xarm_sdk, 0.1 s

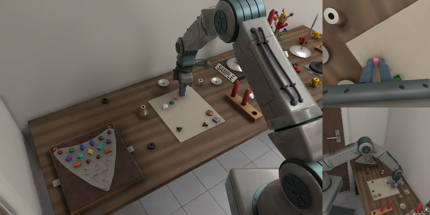R 251 -575 22, 1 0 -100, -9 100 0, 14. Base. Camera 381 229 746, -4 -70 -71, -100 3 2
arm.set_servo_cartesian([251.1, -575.2, 22.2, 179.9, 0.6, -175.0])
arm.set_gripper_position(108)
base.move(0.0, 0.0, 0.0)

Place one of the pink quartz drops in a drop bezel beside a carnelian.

arm.set_servo_cartesian([251.5, -575.1, 32.5, 179.9, 0.6, -174.9])
arm.set_gripper_position(0)
base.move(-0.2, 0.0, 0.0)
